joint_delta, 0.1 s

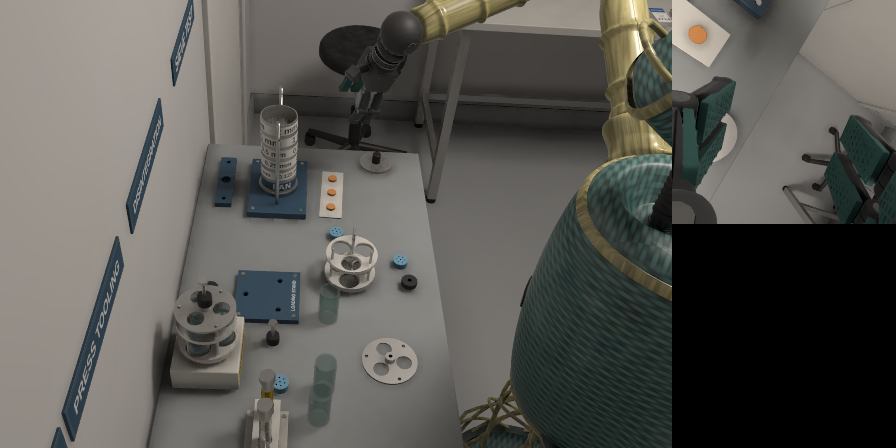R joints 146 55 38 121 90 65 12, 696 -329 973, 40 -11 -91, 63 -68 36, 76. Torso joints 498. Camera 187 951 1868, 28 -68 -68, -90 -44 7

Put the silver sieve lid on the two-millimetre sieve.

R539516439532461453625500
